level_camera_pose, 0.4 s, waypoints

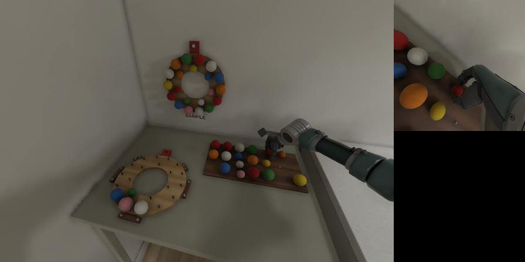R 330 526 563, 0 100 1, 14 -1 99, 25, tips 15 26 124, 24 65 125, 6 67 125, -10 40 64, -22 40 58. Base. Head -7 36. Camera 558, 0 58 81, 100 0 0
R582631391500600501514499599025t500500500i500500500m500500500r500500500l500500500 B500500500 E500500

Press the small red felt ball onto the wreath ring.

R576617389500600501514499599010t501510498i499494499m500495499r500500496l501500496
